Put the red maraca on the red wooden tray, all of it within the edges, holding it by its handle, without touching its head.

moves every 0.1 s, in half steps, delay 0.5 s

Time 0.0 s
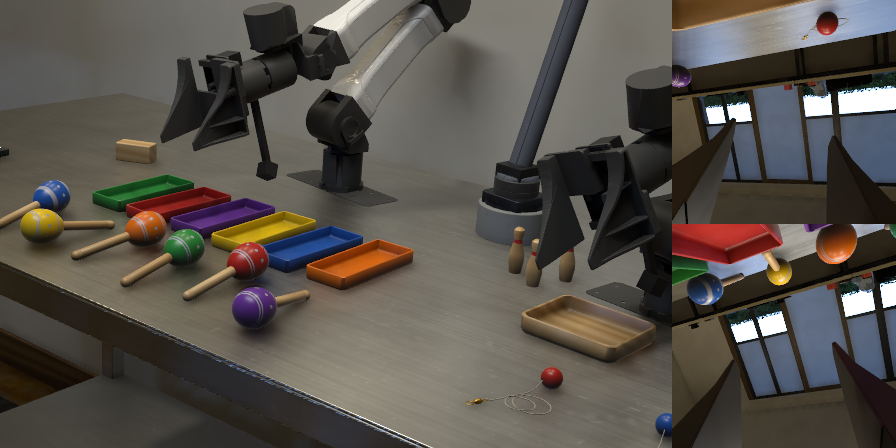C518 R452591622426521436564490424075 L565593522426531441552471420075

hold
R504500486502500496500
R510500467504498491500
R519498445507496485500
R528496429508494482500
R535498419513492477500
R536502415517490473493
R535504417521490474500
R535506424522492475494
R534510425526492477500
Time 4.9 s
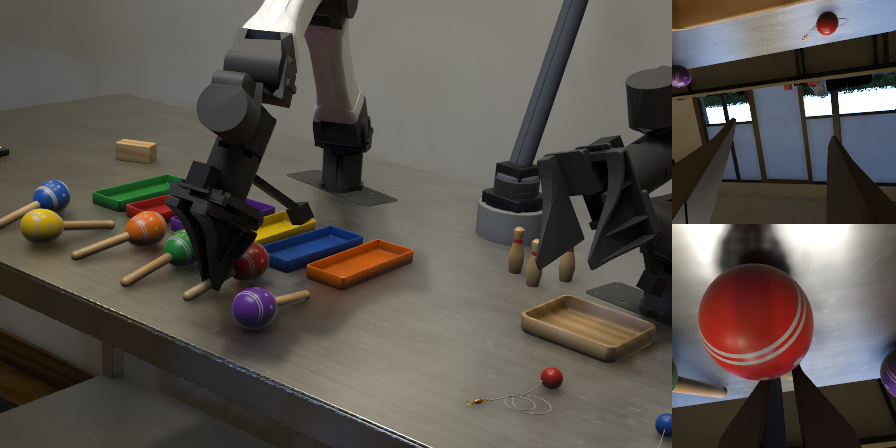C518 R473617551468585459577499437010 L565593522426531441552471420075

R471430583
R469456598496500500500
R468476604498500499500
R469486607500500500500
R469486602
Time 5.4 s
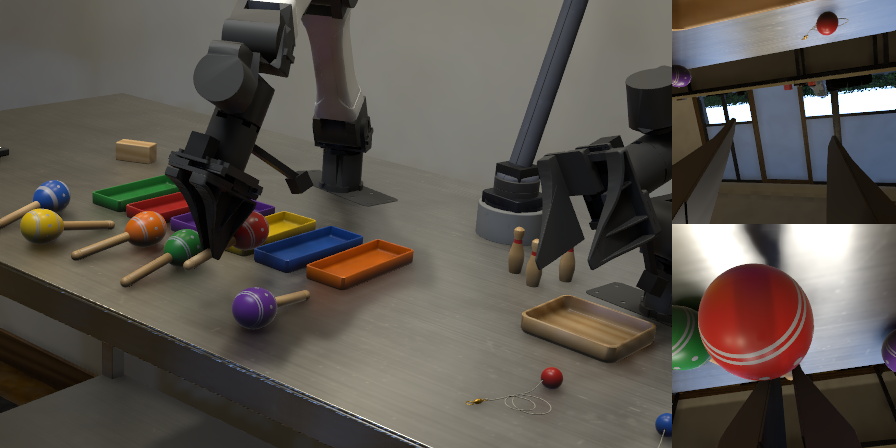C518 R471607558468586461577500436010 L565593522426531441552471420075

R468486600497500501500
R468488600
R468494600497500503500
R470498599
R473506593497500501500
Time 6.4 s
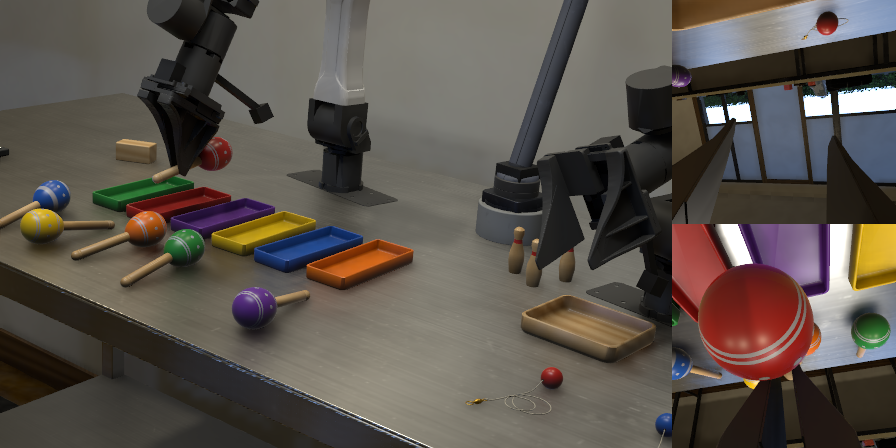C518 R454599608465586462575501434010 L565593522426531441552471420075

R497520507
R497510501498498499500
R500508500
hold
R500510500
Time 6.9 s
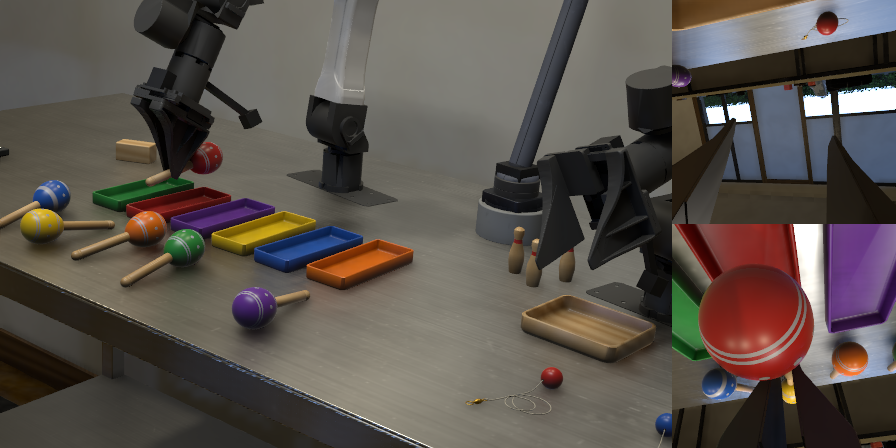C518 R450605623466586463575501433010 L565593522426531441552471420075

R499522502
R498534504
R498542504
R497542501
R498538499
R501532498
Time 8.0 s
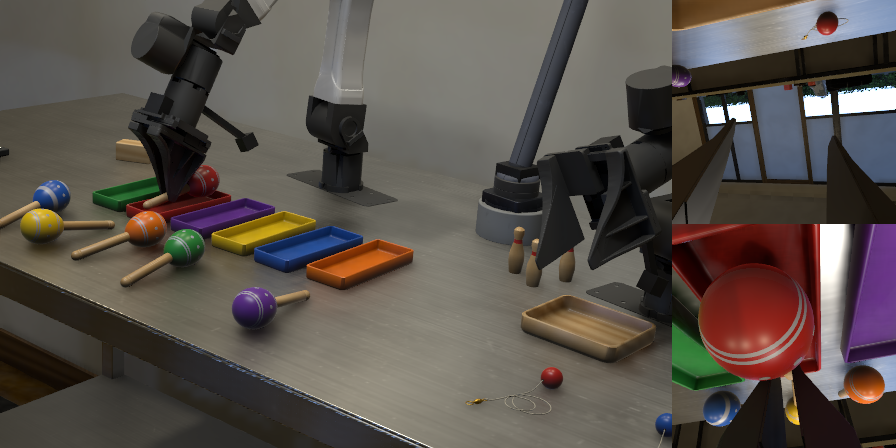C518 R449614624466586463575501433010 L565593522426531441552471420075

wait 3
R500500500500500500514
hold
hold
R500484500498498499500
R500462500497498501503
R502440501
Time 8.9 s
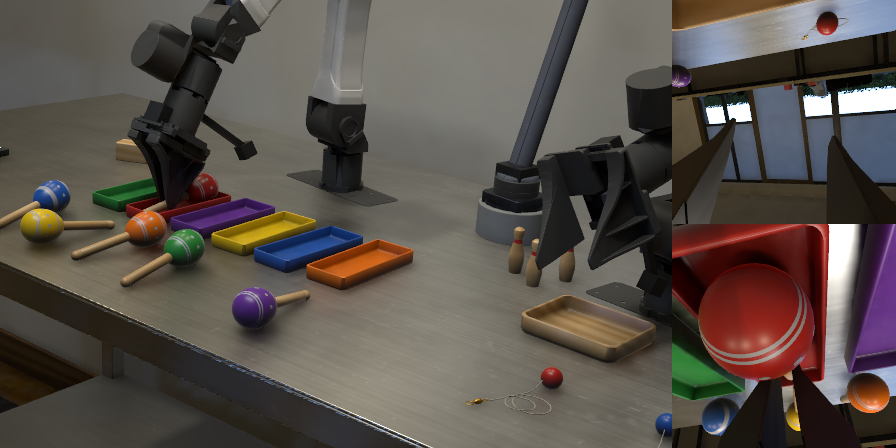C518 R448616623465586462575501433010 L565593522426531441552471420075

R501424503496500505523
R506420507
R510420511497500503517
R515430516
R516440518499498502509
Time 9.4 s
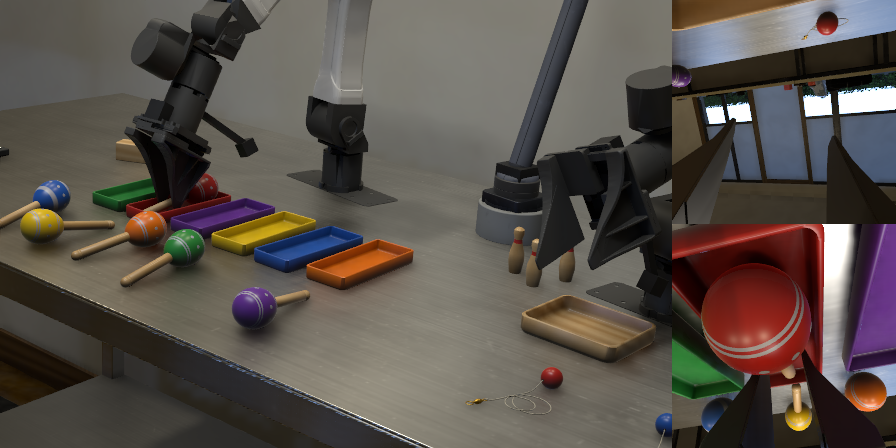C518 R449614624466586462575500434027 L565593522426531441552471420075

R517452516
R512460512
R507472508
R503482503497500501500
hold
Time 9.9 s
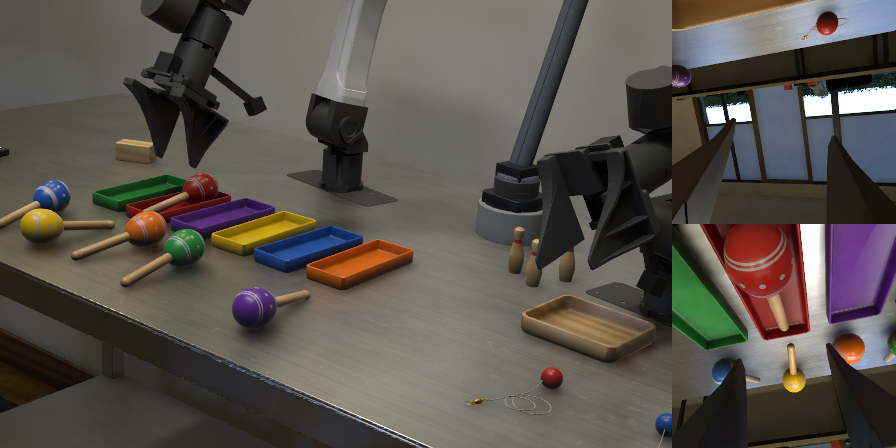C518 R451598626465585462574501433066 L565593522426531441552471420075

hold
hold
hold
hold
hold
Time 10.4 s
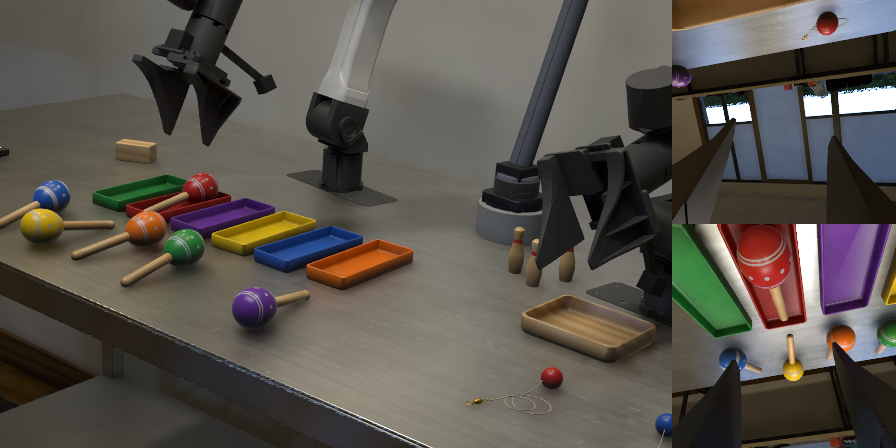C518 R454592629465586462575501433075 L565593522426531441552471420075

hold
hold
hold
hold
hold
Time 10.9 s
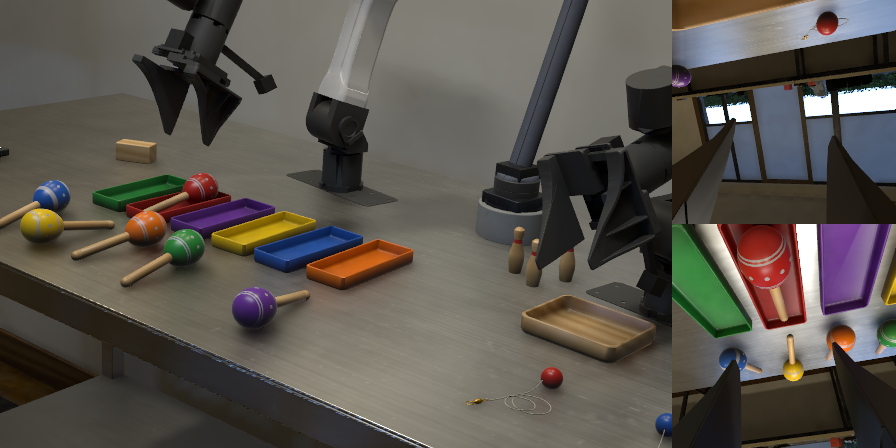C518 R454592629465586462575501433075 L565593522426531441552471420075

hold
hold
hold
hold
hold
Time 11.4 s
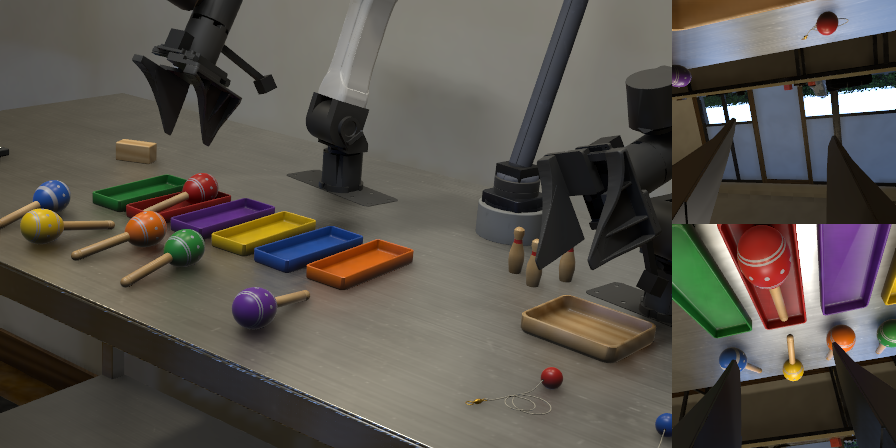C518 R454592629465586462575501433075 L565593522426531441552471420075

done
